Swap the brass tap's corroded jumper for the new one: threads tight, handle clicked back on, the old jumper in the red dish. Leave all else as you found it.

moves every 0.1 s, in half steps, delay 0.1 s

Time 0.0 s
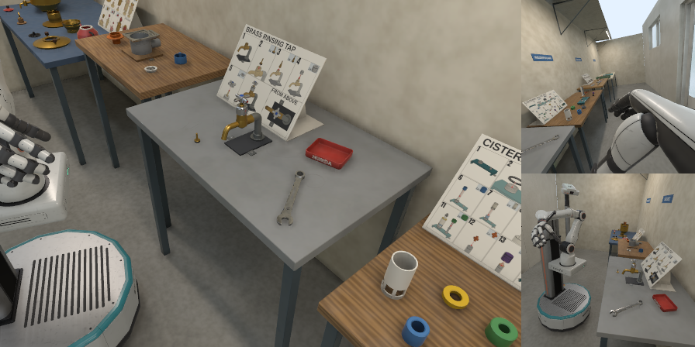C538 R388612411573565520545476414136t521485675i530648677m506649678r482650673l460647646e302581525

hold
R500496500
R500490500e500490500
R502478500e500476500
R502468500e500466500
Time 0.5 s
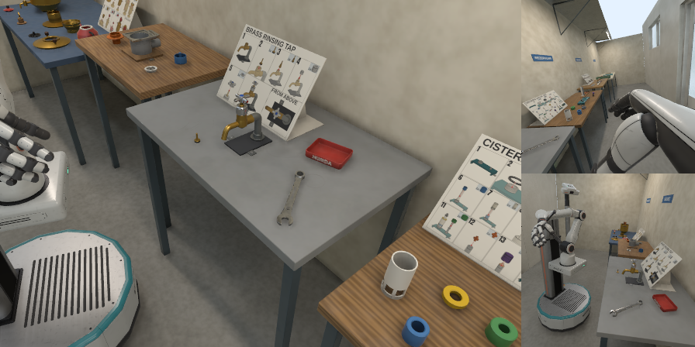C538 R387610411573565520545476414136t521485675i530648677m506649678r482650673l460647646e302580525

R500460500e500462500
R500452500e500460500
R500448500e500458500
R500454500e500458500
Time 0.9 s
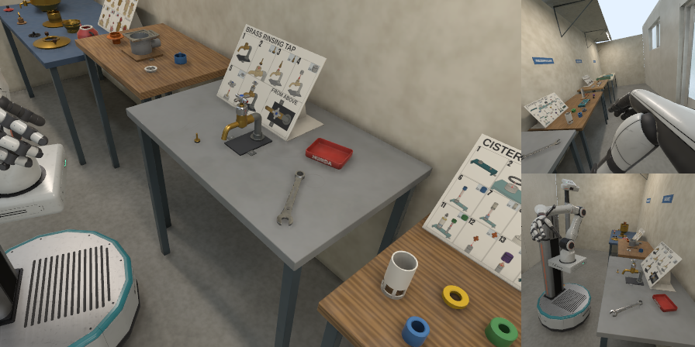C538 R387600411573565520545476414136t521485675i530648677m506649678r482650673l460647646e302572525

R502458500e500456500
R502458500e500456500
R500456500e500458500
R500458500e500458500
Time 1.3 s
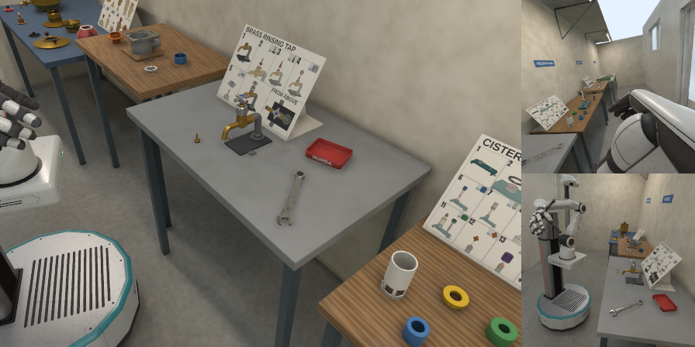C538 R388591411573565520545476414136t521485675i530648677m506649678r482650673l460647646e302563525

R500460500e500458500
R502458500e500458500
R502458500e500458500
R502458500e500458500
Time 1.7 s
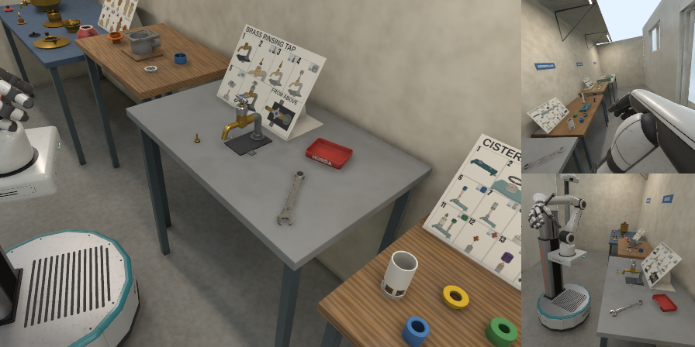C538 R388582411573565520545476414136t521485675i530648677m506649678r482650673l460647646e302554525

R500458500e500458500
R500460500e500458500
R500458500e500458500
R500458500e500458500
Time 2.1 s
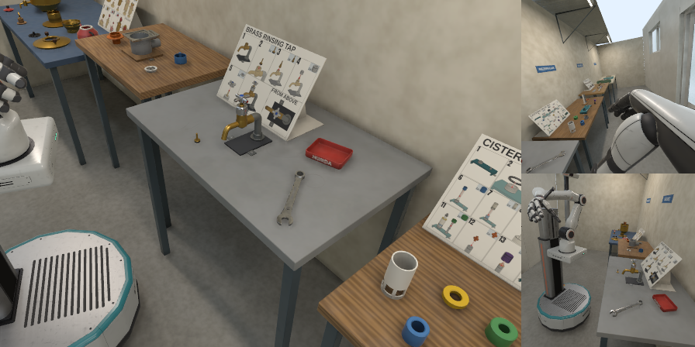C538 R387573411573565520545476414136t521485675i530648677m506649678r482650673l460647646e302545525

R500456500e500458500
R502458500e500458500
R502462500e500458500
R502466500e500458500
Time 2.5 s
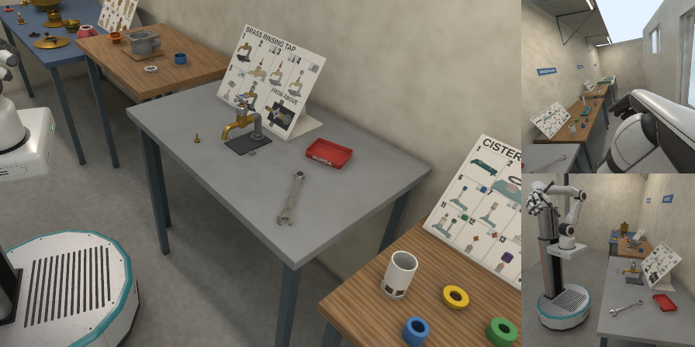C538 R388564411573565520545476414136t521485675i530648677m506649678r482650673l460647646e302536525

R500474500e500462500
R500484500e500476500
hold
hold
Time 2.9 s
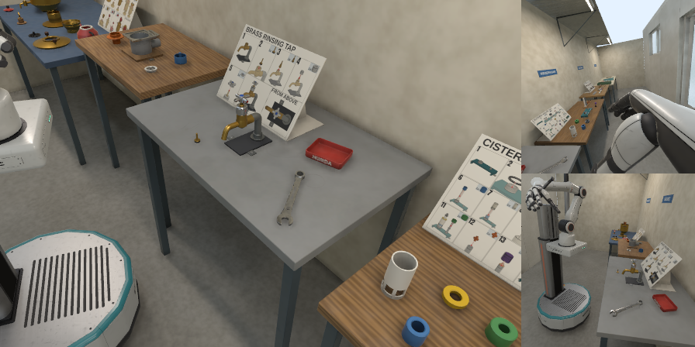C538 R387559411573565520545476414136t521485675i530648677m506649678r482650673l460647646e302528525

hold
hold
hold
B503497500
B509490500
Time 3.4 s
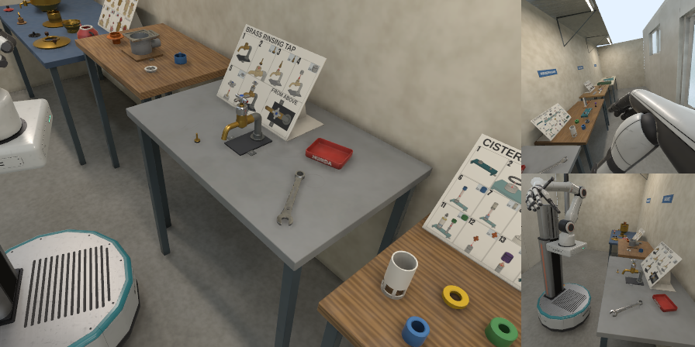C538 R387559411573565520545476414136t521485675i530648677m506649678r482650673l460647646e302528525

B518482500
B526474500
B532468500
B537462501
